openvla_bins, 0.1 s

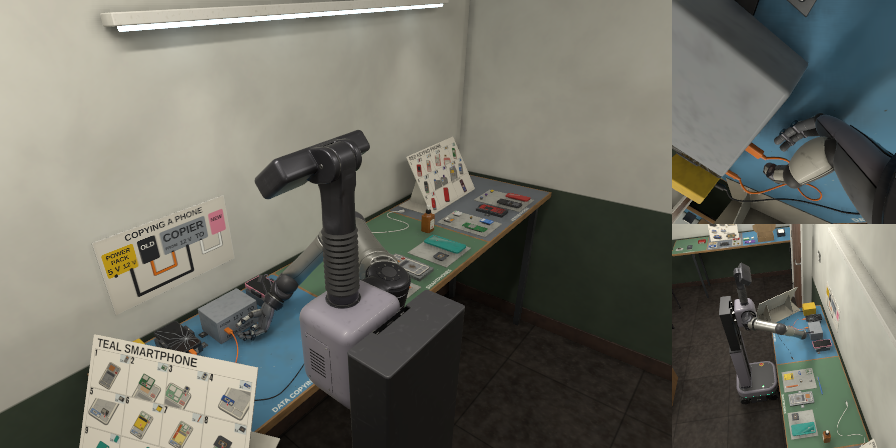R -291 323 1357, -83 33 -44, 13 90 42, 26, tips 12 19 104, 20 59 105, 6 59 106, -9 34 55. Base. Camera 917, -5 -90 -44

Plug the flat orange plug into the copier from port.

132 129 126 128 128 128 87 128 128 128 128 128 128 128 128 128 128 128 128 128 128 128
